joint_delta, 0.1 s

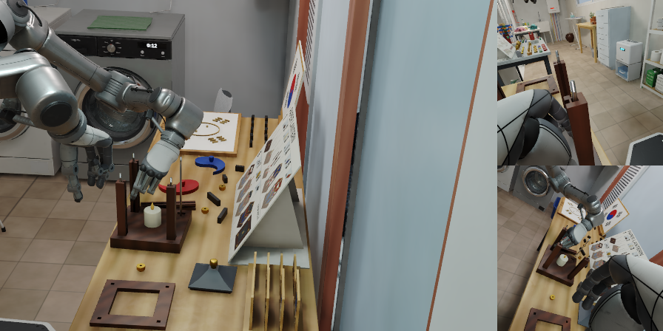R joints 35 96 -29 124 121 -59 -40, 482 -353 301, 1 0 -100, 27 96 0, 45, tips 14 20 134, 26 81 135, 7 81 135, -11 43 71. L joints 37 35 -41 106 93 -83 -23, 467 63 84, -45 -3 -89, 1 100 -3, 18, tips 15 -26 134, 16 -76 135, 7 -46 77, -11 -43 69. Torso joints 760. Base. Camera 848 -1397 842, -6 91 -41, 100 9 4

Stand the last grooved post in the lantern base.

R500500500500500500500501t500500500i500500500m500500500r500500500 L500500500500500500500499t500500500i500502500m500500502r500500501 B500500500
